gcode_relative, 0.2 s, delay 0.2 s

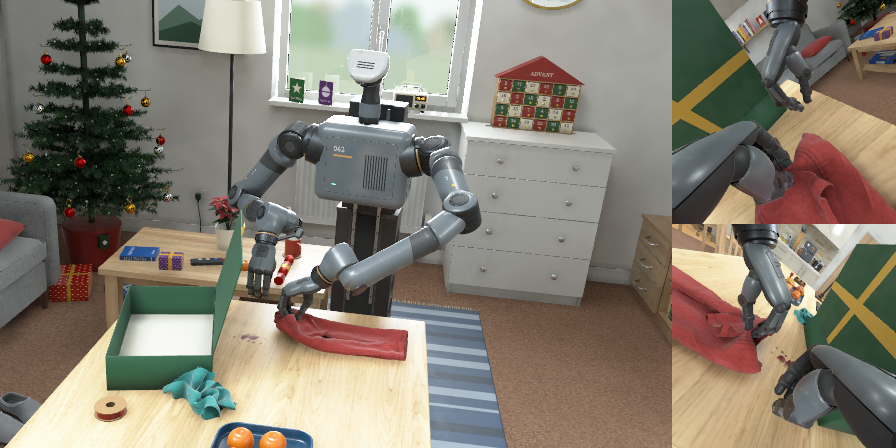R 439 -186 72, 0 0 -100, 100 8 0, 5, tips 17 36 124, 24 58 125, 6 58 125, -14 58 121. L 520 -70 61, -1 -6 -100, -9 99 -6, 0, tips 17 -41 122, 24 -58 125, 6 -57 124, -13 -52 121. Base. Camera 2102 381 917, -92 -21 -34, -25 97 7

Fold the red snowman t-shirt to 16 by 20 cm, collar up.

T1 G91 G1 X0.0 Y0.0 Z0.0 A0.0 B0.0 C0.0 S5.0
T2 G91 G1 X-0.8 Y12.0 Z14.6 A-2.1 B-0.3 C0.0 S0.0
